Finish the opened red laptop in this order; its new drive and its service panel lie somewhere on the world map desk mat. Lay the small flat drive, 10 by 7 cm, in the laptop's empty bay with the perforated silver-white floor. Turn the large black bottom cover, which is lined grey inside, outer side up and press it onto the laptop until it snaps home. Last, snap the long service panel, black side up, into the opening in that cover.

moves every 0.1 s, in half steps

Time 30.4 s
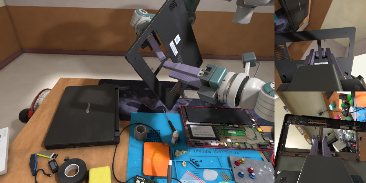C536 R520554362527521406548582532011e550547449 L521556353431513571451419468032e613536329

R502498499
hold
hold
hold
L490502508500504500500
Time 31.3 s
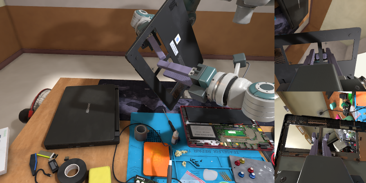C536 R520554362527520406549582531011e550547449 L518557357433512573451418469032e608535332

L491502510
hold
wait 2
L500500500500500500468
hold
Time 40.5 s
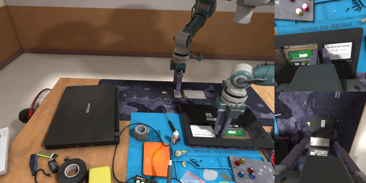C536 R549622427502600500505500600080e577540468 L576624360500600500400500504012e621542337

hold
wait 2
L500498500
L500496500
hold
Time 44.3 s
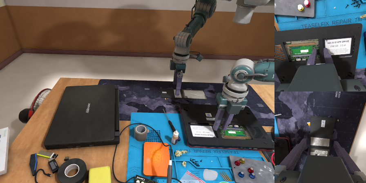C536 R549622427502600500505500600080e577540468 L577621364500600500400500504019e622542338

L521494563e505512522
L521502556e503510523
L513508538
L508512520
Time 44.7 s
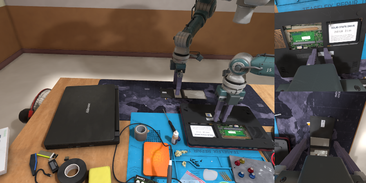C536 R549622427502600500505500600080e577540468 L581622374500600500400500504019e623544342

L502512506
L501510502
L500506500
hold
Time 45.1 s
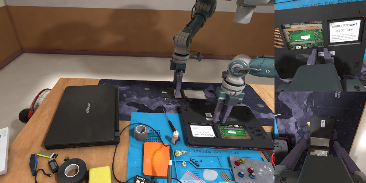C536 R549622427502600500505500600080e577540468 L581623374500600500400500504019e623544343

hold
L500506500
L500512500
L500516500
L500522500
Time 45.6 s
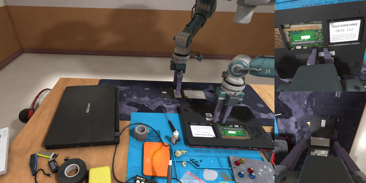C536 R549623427502600500505500600080e577539468 L581624374500600500400500504019e623544343

L500526500
L500528500
hold
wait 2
L498508494
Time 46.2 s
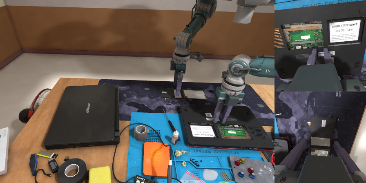C536 R549623426502600500505500600080e577540468 L581624374500600500400500504019e623545344

L494490485
L486484460
L478486440
L476498436
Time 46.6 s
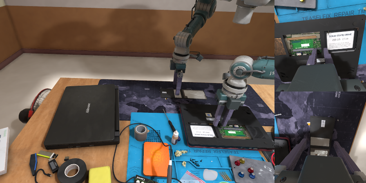C536 R549622427502600500505500600080e577540468 L578621366500600500400500504019e623543340

L480508445
L488514466e490492485
L494516485
L499512498
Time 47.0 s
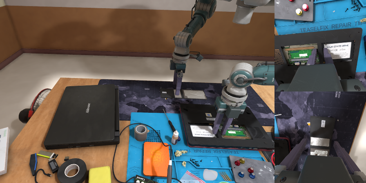C536 R549622427502600500505500600080e577540468 L576624360500600500400500504019e621542337

hold
hold
L500500500500500500481
hold
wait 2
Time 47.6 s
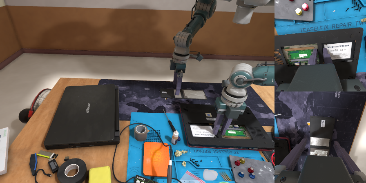C536 R549622427502600500505500600080e577540468 L576624360500600500400500504012e621542337

hold
hold
hold
hold
L500498500
L500496500
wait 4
L500498500500500500517
hold
hold
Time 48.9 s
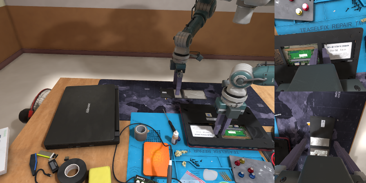C536 R549622427502600500505500600080e577540468 L576624360500600500400500504013e621542337

hold
L500500500
hold
hold
hold
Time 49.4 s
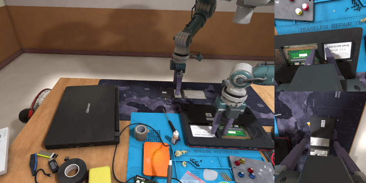C536 R549622427502600500505500600080e577540468 L576624360500600500400500504028e621542337

R503506501501498502500 L500484500
R505510502500498504500 L499464498
R505516502 L494442490
R503518503 L487432484
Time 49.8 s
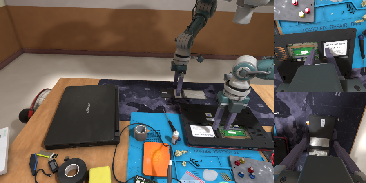C536 R550624427500600500504500600080e578539468 L576618360500600500400500504028e622541335

R500522500 L482442481
R500526500 L484464483
R500522500 L489484489
R500514500
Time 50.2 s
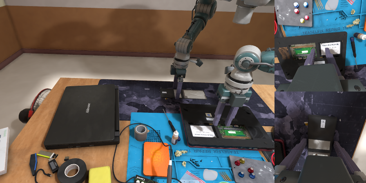C536 R549629427500600500504500600080e577540467 L573609356500600500400500504028e621539331

R500506500
hold
hold
R500500500500498500460
R500500500500498500460
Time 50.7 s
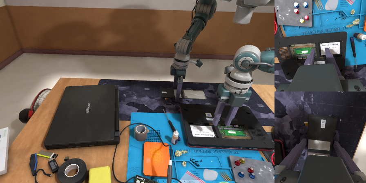C536 R550630427500600500503500600080e577541466 L572609356500600500400500504028e621538331

R500500500500500500460
hold
R500500500500500500490
R500500500500500500490
R500500500501500502490
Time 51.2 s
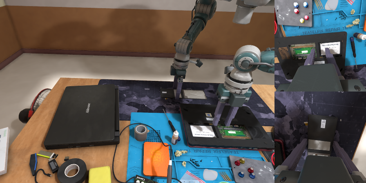C536 R550630427500600500503500600075e577541466 L572609356500600500400500504028e621538331

hold
R500500500500500500500
hold
hold
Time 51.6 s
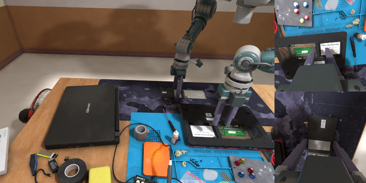C536 R549630427500600500504500600075e577541466 L572609356500600500400500504028e621538331

hold
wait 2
R500492500 L500498500503500501500
R501480497 L497496499504502505500
R501472491492500497490 L497492499507506508500
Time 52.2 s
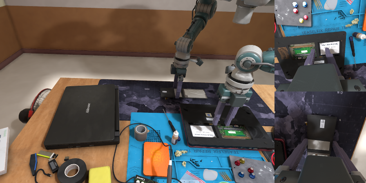C536 R550627427500600500504500600072e577540467 L572609356498600502400498505028e621538331

R501468480483500494490 L495488498512508513540
R499466466473498492490 L491482499516510517540
R499466451468498489500 L491478499519512520540
R498468442462498487500 L488474498522516523540e537470468
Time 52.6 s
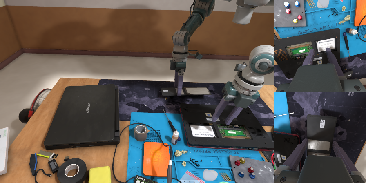C536 R549621419507598481503519598072e576538471 L571605356487598514402485512039e627535327

R498468441460498486500 L487474499526518526540e539468467
R498468441460498486500 L487472499526518526537e536468471
R498468441460498486500 L487472499526516526500
R499468440460498486500 L485472500526516526500
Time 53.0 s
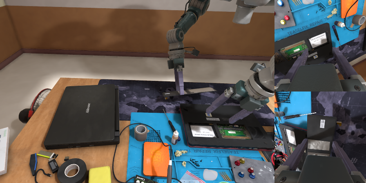C536 R549614407516588455505545589072e571538474 L568599356472590533408465519075e634529321

R499468440460498486500 L485474500526516528500
R498468441460498486500 L485472500526518528500
R498466441458498487500 L487472499526518528500
R498466441460498486500 L487472499526518526500
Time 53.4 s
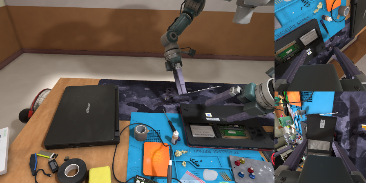C536 R549609397523573436508564576072e566538474 L565595356463578549418448521080e638525318

R498464441460498486500 L487474501526516526500
R498464441459498484500 L486472502526518526500
R498464442460498486500 L484472504526518528500
R496462443458498487500 L484470504526518528500
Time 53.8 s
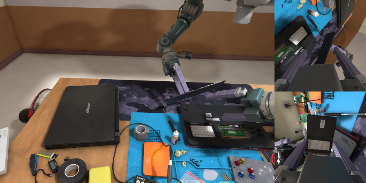C536 R548601384531547417515584553072e563542468 L562589356456558569433428518080e638527320

R496462443460498486500 L486472503525518529500
R496462443460498486500 L484472504525518529500
R496460443460496486500 L484472504526518528500
R497458445460498486500 L484474504525516524500
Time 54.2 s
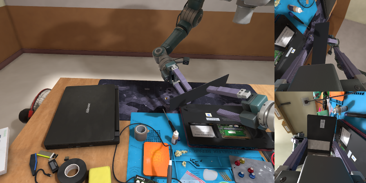C536 R547593373536519409523593528072e560546457 L559583356456536582450414511080e631532323

R496460448462498487500 L484476504522514523500
R496462454465498488500 L488480507519512520500
R495466461470498490500 L488484507516512517500
R496472469475498491500 L490492508512510514500
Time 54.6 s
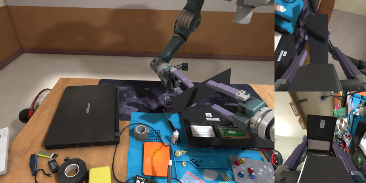C536 R546586365537497407529595508072e555548444 L557580357459521589462408504080e621535326

R497478476482498492500 L493494509511508511500
R498484484487498494500 L496498510507504506500
R499490492492500497500 L496500510
R500496496
